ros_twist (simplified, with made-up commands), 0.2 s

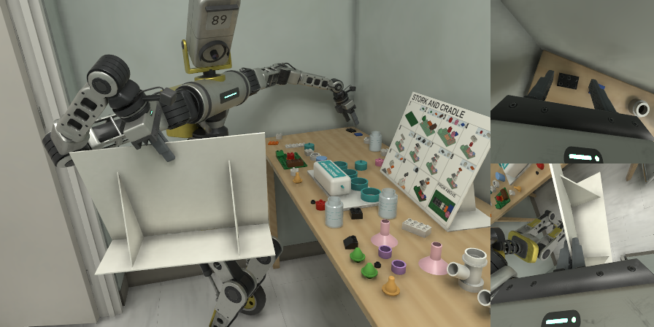R 219 -441 301, 12 45 -88, 50 -79 -34, 3. L 318 780 56, 31 33 -89, 73 -68 0, 68. Base. Camera 753 -1004 552, -48 80 -36, 87 49 -9

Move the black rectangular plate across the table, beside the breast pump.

right_twist: {linear: {x: 0.000, y: 0.000, z: 0.000}, angular: {x: 0.00, y: 0.00, z: 0.00}}
right_gripper: {position: 0.000}
left_twist: {linear: {x: -0.002, y: 0.002, z: -0.017}, angular: {x: 0.00, y: 0.00, z: 0.00}}
left_gripper: {position: 0.068}
cmd_vel: {linear: {x: 0.000, y: 0.000}, angular: {z: 0.00}}
